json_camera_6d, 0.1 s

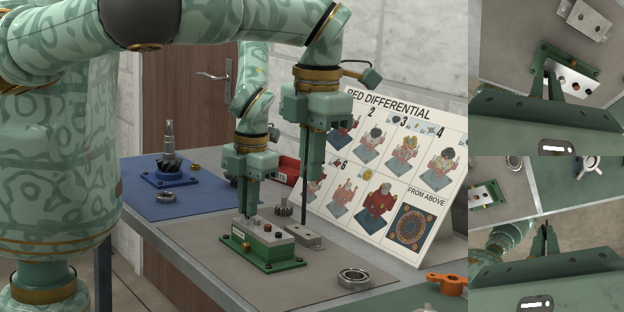R 111 21 1003, -3 96 28, 51 26 -82, 5. L 27 102 1354, -4 96 27, 69 22 -69, 11. Base. Camera 540, 3 -96 -27
{"right": {"position": [0.111, 0.021, 1.003], "rotation": [0.859, -0.117, 0.499, 0.511, 0.256, -0.821], "gripper": 0.005}, "left": {"position": [0.027, 0.102, 1.354], "rotation": [0.727, -0.163, 0.667, 0.686, 0.222, -0.693], "gripper": 0.011}, "base": [0.000, 0.000, 0.000]}

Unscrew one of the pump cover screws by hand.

{"right": {"position": [0.111, 0.021, 1.003], "rotation": [0.859, -0.117, 0.498, 0.511, 0.255, -0.821], "gripper": 0.000}, "left": {"position": [0.026, 0.102, 1.354], "rotation": [0.715, -0.166, 0.679, 0.698, 0.220, -0.681], "gripper": 0.008}, "base": [0.000, 0.000, 0.000]}
